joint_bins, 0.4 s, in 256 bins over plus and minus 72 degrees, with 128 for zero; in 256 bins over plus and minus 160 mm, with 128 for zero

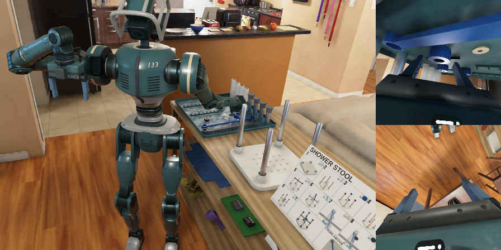R joints 104 43 -68 109 -69 115 -107, 377 -178 478, 0 0 -100, 0 100 0, 110. L joints -44 7 125 40 -6 -45 58, -544 464 41, -71 1 -71, -3 -100 1, 74. Torso joints 494. Base. Camera 1283 388 909, -87 -13 -48, -16 99 4

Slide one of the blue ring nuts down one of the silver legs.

128 128 128 128 128 128 128 255 127 131 127 119 126 134 131 171 128 128 128 128
